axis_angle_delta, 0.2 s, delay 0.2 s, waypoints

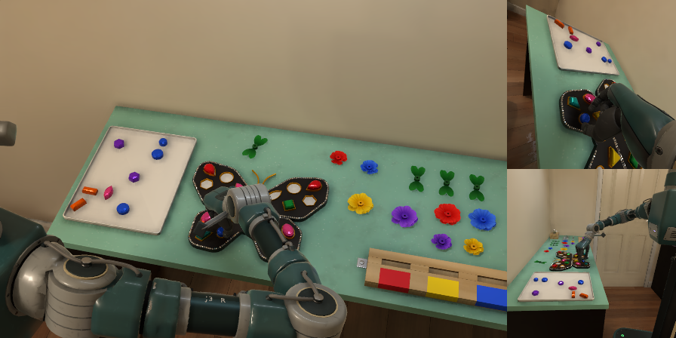R 463 -151 819, 3 2 -100, 50 87 3, 17, tips 15 24 124, 15 67 125, 7 45 64, -10 42 57, -22 41 52. Base. Camera -218 -618 1967, 57 31 -76, 44 -90 -4

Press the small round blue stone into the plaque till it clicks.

position: 1.1 1.7 0.4; rotation: 0.04 1.00 -0.01 0.1; gripper: 1.7; thumb: 0.0 0.1 0.0; index: 0.0 0.1 0.0; middle: 0.0 0.0 0.6; ring: 0.0 -0.1 0.6; little: 0.1 -0.2 0.6
base: 0.0 -0.1 0.0
